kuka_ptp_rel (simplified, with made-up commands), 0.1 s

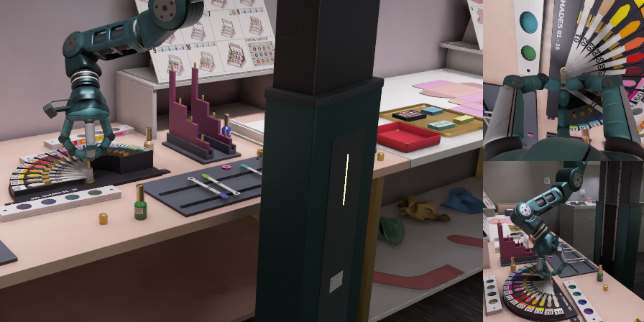R joints -14 19 53 33 -103 46, 379 144 61, -7 5 -100, 83 -55 -9, 10, tips 0 -13 136, 12 7 137, -11 6 136. Torso joints 835. Base. Camera -746 1039 564, 58 -74 -33, -78 -63 4

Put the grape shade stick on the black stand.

PTP_REL {A1 0.05, A2 1.12, A3 -3.63, A4 -0.26, A5 2.08, A6 -1.38}
GRIP(0.0)
